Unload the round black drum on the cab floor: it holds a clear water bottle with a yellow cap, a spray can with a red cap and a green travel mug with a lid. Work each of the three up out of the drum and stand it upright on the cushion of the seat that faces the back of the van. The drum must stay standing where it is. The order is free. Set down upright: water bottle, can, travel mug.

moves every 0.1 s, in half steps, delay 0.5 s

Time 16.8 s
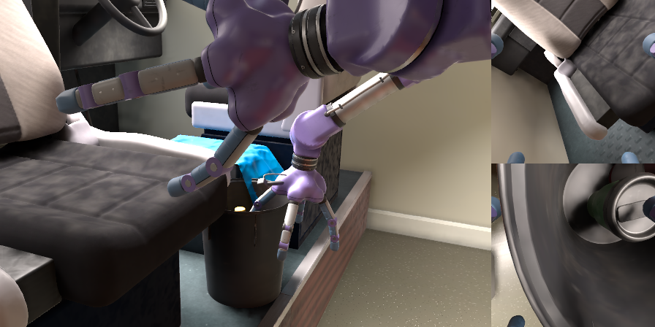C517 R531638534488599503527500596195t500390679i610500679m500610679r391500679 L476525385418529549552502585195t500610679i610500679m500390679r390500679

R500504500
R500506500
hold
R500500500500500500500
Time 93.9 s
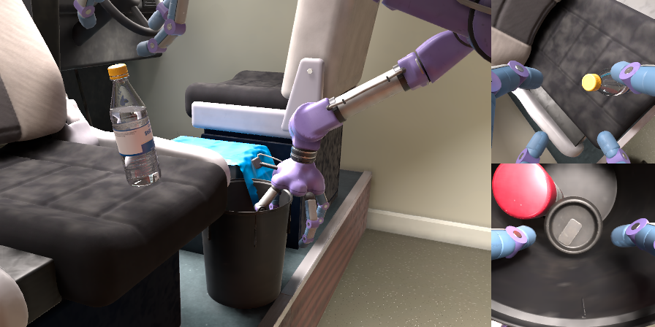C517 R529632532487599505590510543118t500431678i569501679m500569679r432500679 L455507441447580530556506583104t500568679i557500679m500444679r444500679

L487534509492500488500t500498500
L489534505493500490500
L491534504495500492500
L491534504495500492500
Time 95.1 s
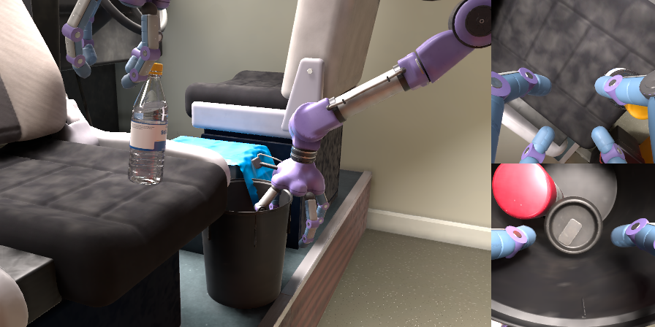C517 R529632532487599505590510543118t500431678i569501679m500569679r432500679 L446526452472595513558506581074t500547679i547500679m500453679r453500679

hold
hold
hold
hold
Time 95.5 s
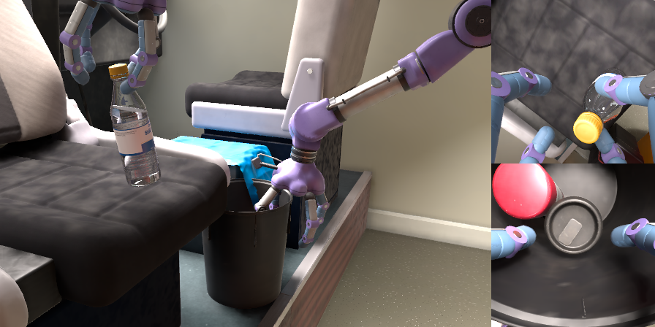C517 R529632532487599505590510543118t500431678i569501679m500569679r432500679 L445528452473596512558506581074t500547679i547500679m500453679r453500679

hold
hold
hold
hold
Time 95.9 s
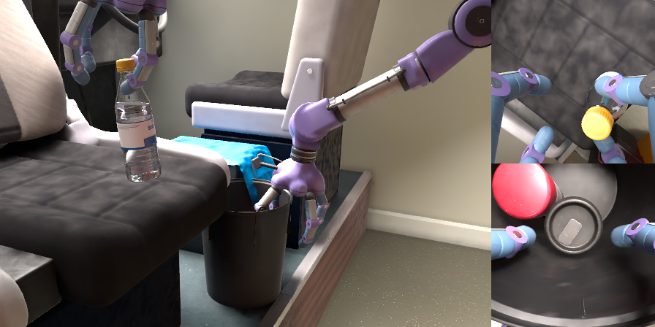C517 R529632532487599505590510543118t500431678i569501679m500569679r432500679 L445528452473596512558506581074t500547679i547500679m500453679r453500679

hold
hold
hold
hold
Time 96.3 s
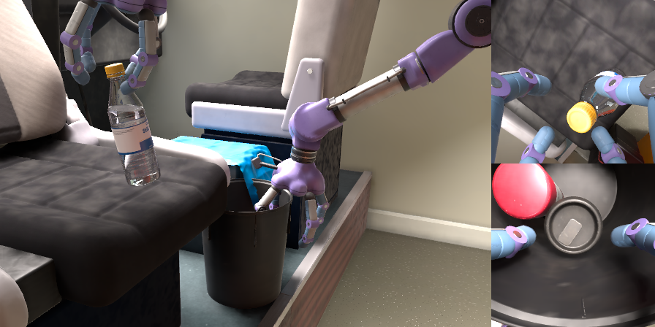C517 R529632532487599505590510543118t500431678i569501679m500569679r432500679 L445528452473596512558506581074t500547679i547500679m500453679r453500679

hold
hold
hold
hold
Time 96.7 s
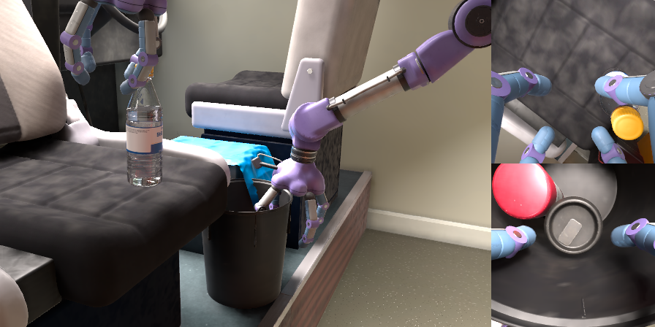C517 R529632532487599505590510543118t500431678i569501679m500569679r432500679 L445528452473596512558506581074t500547679i547500679m500453679r453500679

hold
hold
hold
hold
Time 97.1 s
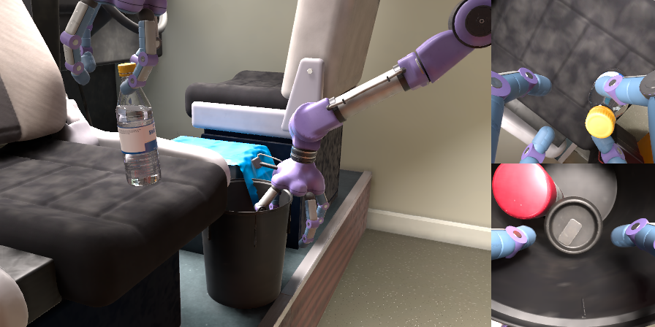C517 R529632532487599505590510543118t500431678i569501679m500569679r432500679 L445528452473596512558506581074t500547679i547500679m500453679r453500679

hold
hold
hold
hold
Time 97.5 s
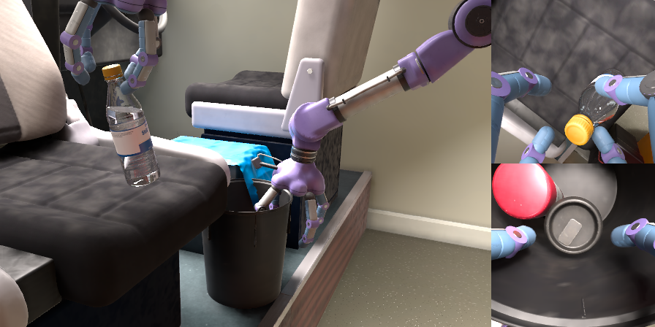C517 R529632532487599505590510543118t500431678i569501679m500569679r432500679 L445528452473596512558506581074t500547679i547500679m500453679r453500679

hold
hold
hold
hold
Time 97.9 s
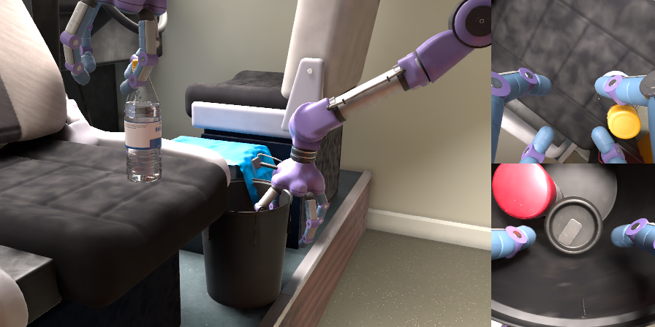C517 R529632532487599505590510543118t500431678i569501679m500569679r432500679 L445528452473596512558506581074t500547679i547500679m500453679r453500679

hold
hold
hold
hold
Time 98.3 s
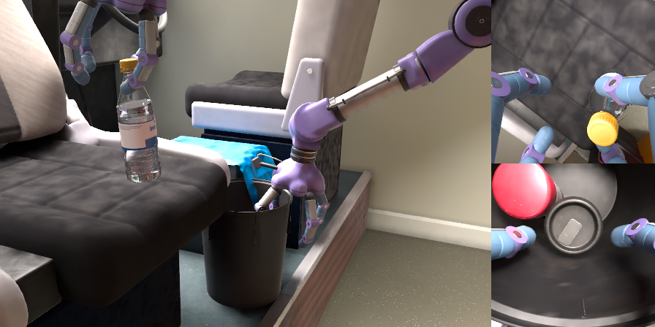C517 R529632532487599505590510543118t500431678i569501679m500569679r432500679 L445528452473596512558506581074t500547679i547500679m500453679r453500679

hold
hold
hold
hold
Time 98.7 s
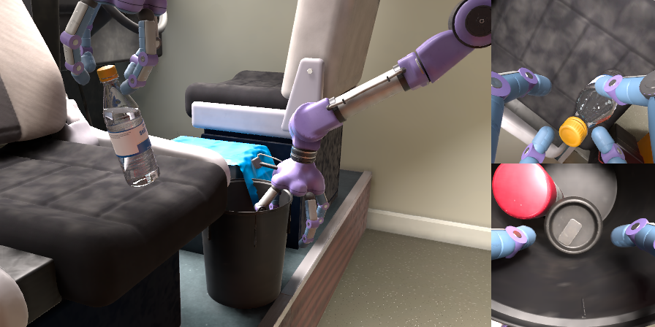C517 R529632532487599505590510543118t500431678i569501679m500569679r432500679 L445528452473596512558506581074t500547679i547500679m500453679r453500679

hold
hold
hold
hold
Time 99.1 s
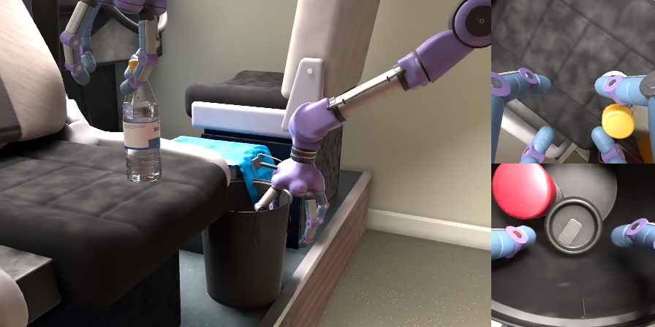C517 R529632532487599505590510543118t500431678i569501679m500569679r432500679 L445528452473596512558506581074t500547679i547500679m500453679r453500679

hold
hold
hold
hold
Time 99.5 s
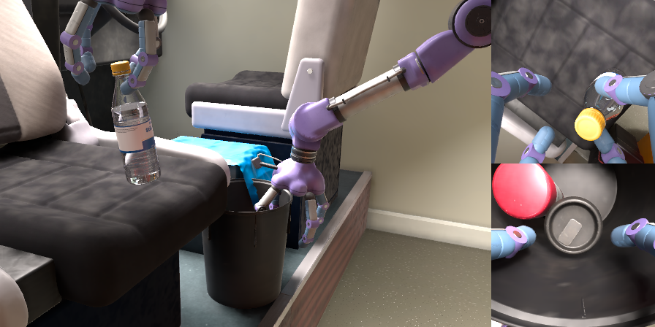C517 R529632532487599505590510543118t500431678i569501679m500569679r432500679 L445528452473596512558506581074t500547679i547500679m500453679r453500679

hold
hold
hold
hold
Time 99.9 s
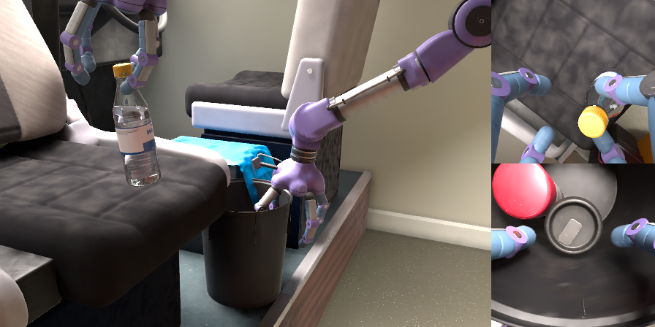C517 R529632532487599505590510543118t500431678i569501679m500569679r432500679 L445528452473596512558506581074t500547679i547500679m500453679r453500679

hold
hold
hold
hold
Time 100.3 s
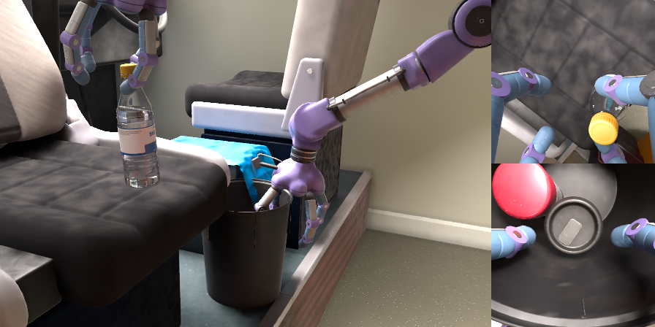C517 R529632532487599505590510543118t500431678i569501679m500569679r432500679 L445528452473596512558506581074t500547679i547500679m500453679r453500679

hold
hold
hold
hold
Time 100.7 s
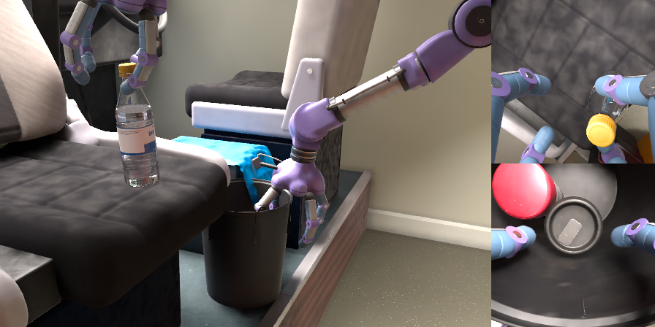C517 R529632532487599505590510543118t500431678i569501679m500569679r432500679 L445528452473596512558506581074t500547679i547500679m500453679r453500679

hold
hold
hold
hold
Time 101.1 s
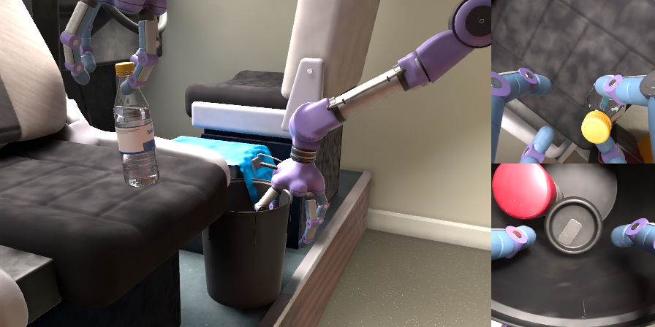C517 R529632532487599505590510543118t500431678i569501679m500569679r432500679 L445528452473596512558506581074t500547679i547500679m500453679r453500679

hold
hold
hold
hold
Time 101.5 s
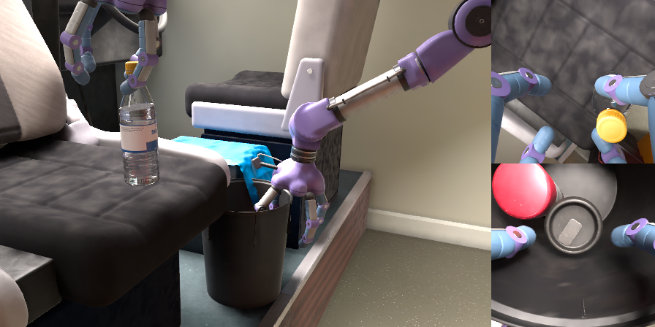C517 R529632532487599505590510543118t500431678i569501679m500569679r432500679 L445528452473596512558506581074t500547679i547500679m500453679r453500679

hold
hold
hold
L494486499t500502500i503500500m500497500r498500500
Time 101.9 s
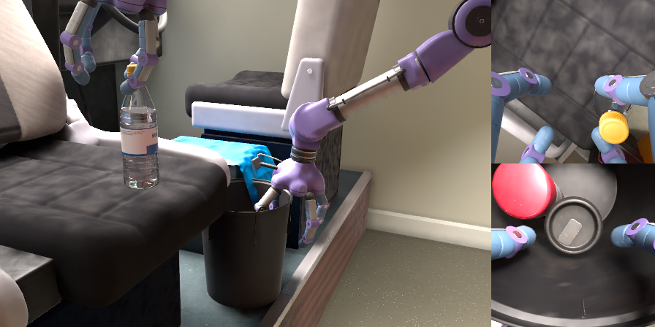C517 R529632532487599505590510543118t500431678i569501679m500569679r432500679 L445528452473596512558506581074t500547679i547500679m500453679r453500679

L486472497t500514500i514500500m500485500r486500500
L481460493t500517500i517500500m500483500r483500500
L486456485502500503500
L498450468507500510500
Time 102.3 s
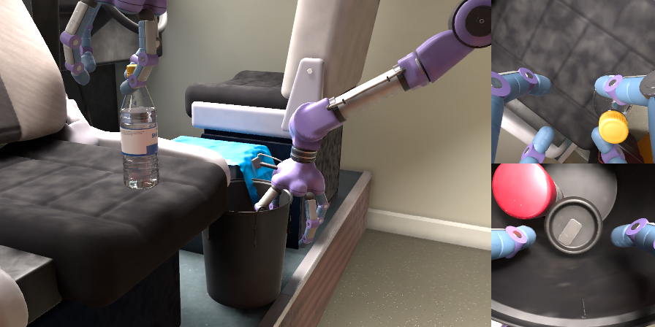C517 R529632532487599505590510543118t500431678i569501679m500569679r432500679 L445528452473596512558506581074t500547679i547500679m500453679r453500679

L513446446513500516500
L526446430515500519500
L531452423517498522500m500499500
L536466419518498524500
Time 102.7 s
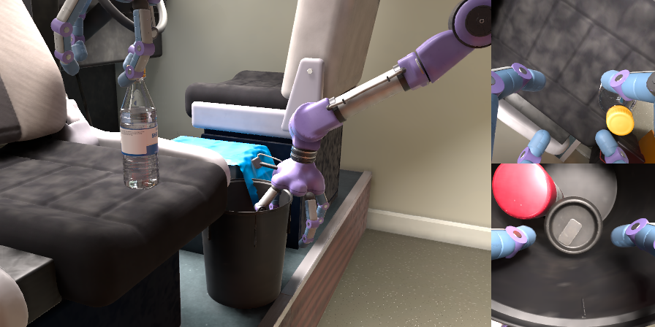C517 R529632532487599505590510543118t500431678i569501679m500569679r432500679 L443524451473596512558506581098t500560679i558500679m500442679r442500679

L540480415519500526500
L546500416519500526500
L547518417520500527500
L545530423520500527500
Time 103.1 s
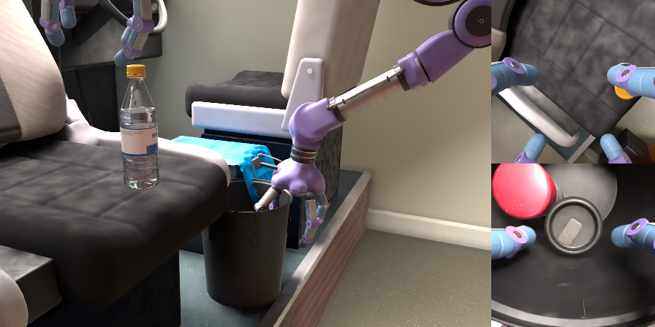C517 R529632532487599505590510543118t500431678i569501679m500569679r432500679 L445512441463591519557506582109t500565679i564500679m500436679r436500679

L545536426520500527500
L544536431521500525500
L541534435520500523500
L539532439517500522500
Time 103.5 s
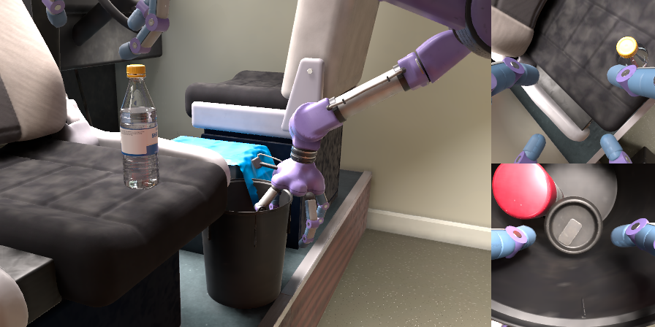C517 R529632532487599504590510543118t500431678i569501679m500569679r432500679 L452507425447580529555506583110t500565679i564500679m500435679r436500679

L539532439515500524500
L536532438515500524500
L536532438517500522500
L536532438517500522500
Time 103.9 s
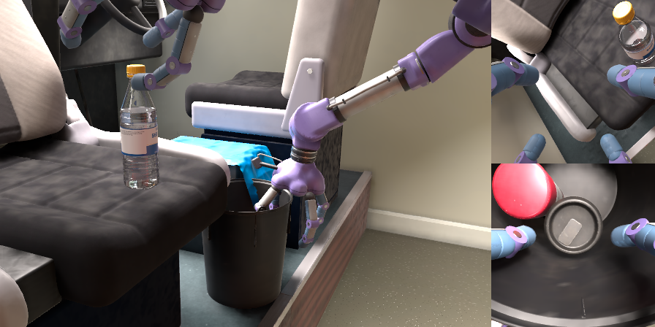C517 R529632532487599505590510543118t500431678i569501679m500569679r432500679 L461513410433563539554505584110t500565679i564500679m500435679r436500679

L535528447516500521500
L524522460510500515500
L514514477507500510500
L505506490
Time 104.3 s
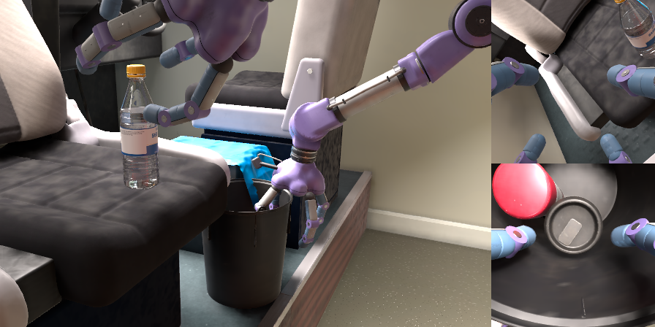C517 R529632532487599505590510543118t500431678i569501679m500569679r432500679 L469519397424547545552504585110t500565679i564500679m500435679r436500679

L502502496
hold
hold
R498508501500498500500
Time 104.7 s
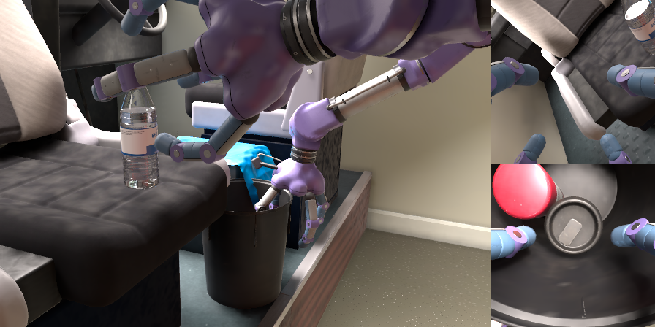C517 R529632532487599505590510543118t500431678i569501679m500569679r432500679 L475524386419531549552502585110t500565679i564500679m500435679r436500679

R497518502500494500500
R496522505500494500500
R496518505500496500500
R497516502501498502500
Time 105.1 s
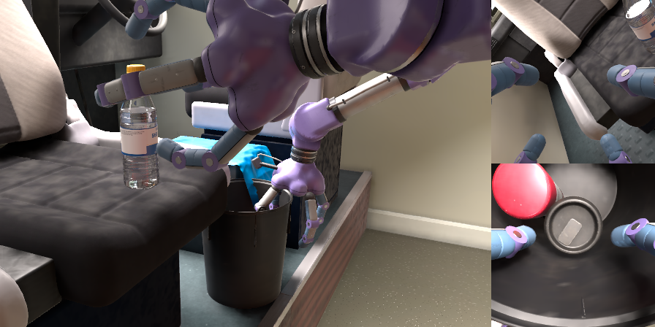C517 R529632532487599505590510543118t500431678i569501679m500569679r432500679 L476524385418529549552502585110t500565679i564500679m500435679r436500679

R497514502502498503500
R496510500500498504500
R496508500
hold
